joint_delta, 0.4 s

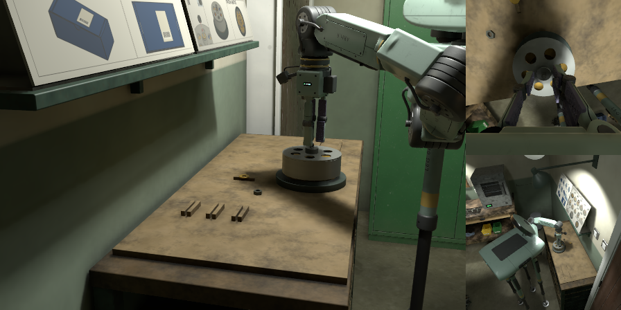R joints -59 109 55 131 53 101 -37, 500 -69 981, 1 0 -100, -71 -71 0, 34. Torso joints 583. Camera 996 931 1244, -29 -92 -27, -95 30 -1

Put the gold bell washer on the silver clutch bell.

R540494537433575470540500
